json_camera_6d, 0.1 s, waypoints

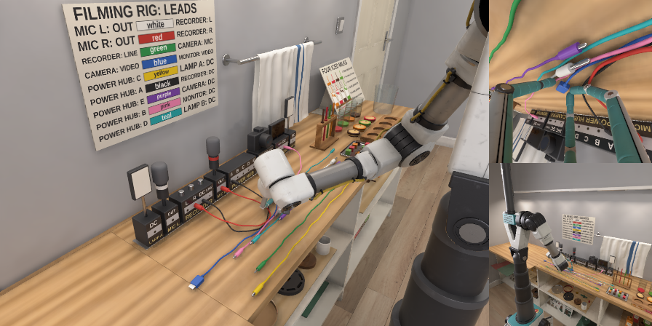R 90 115 1051, 7 35 93, -99 -10 11, 21, tips 0 -38 200, 4 3 199, -7 3 200. Base. Camera 600, 0 -89 -46
{"arm": {"position": [0.090, 0.115, 1.051], "rotation": [-0.128, 0.931, -0.342, -0.989, -0.096, 0.112], "gripper": 0.021, "thumb": [0.000, -0.038, 0.200], "index": [0.004, 0.003, 0.199], "middle": [-0.007, 0.003, 0.200]}, "base": [0.000, 0.000, 0.000]}

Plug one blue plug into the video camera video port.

{"arm": {"position": [0.091, 0.116, 1.053], "rotation": [-0.123, 0.929, -0.348, -0.990, -0.093, 0.103], "gripper": 0.021, "thumb": [0.000, -0.037, 0.200], "index": [0.004, 0.002, 0.199], "middle": [-0.006, 0.003, 0.200]}, "base": [-0.001, 0.000, -0.001]}
